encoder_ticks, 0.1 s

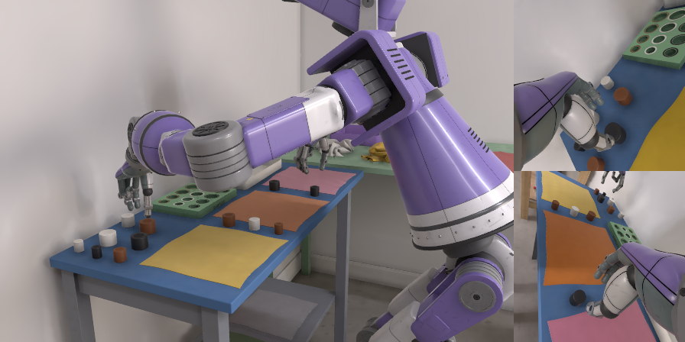R joints 10 58 13 135 78 -72 -24, 345 -238 86, 0 0 -100, 57 82 0, 42, tips 15 18 124, 24 75 125, 6 76 125, -10 40 66. L joints 83 66 -61 101 69 -53 13, 551 293 97, 0 0 -100, -93 36 0, 55, tips 15 -12 124, 24 -82 125, 6 -82 125, -10 -40 66. Torso joints 412. Base. Camera -226 1071 484, 49 -83 -27, -86 -50 -2
2165,2704,2198,3582,2931,1224,1779,42,15,18,124,24,75,125,6,76,125,-10,40,66,2990,2804,1359,3199,2830,1439,2193,55,15,-12,124,24,-82,125,6,-82,125,-10,-40,66,412,0,0,2048

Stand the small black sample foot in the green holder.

2139,2690,2195,3594,2907,1235,1777,43,15,18,124,24,76,125,6,75,125,-10,40,66,2978,2806,1357,3178,2843,1460,2162,55,15,-12,124,24,-83,125,6,-82,125,-10,-40,66,412,0,0,2048
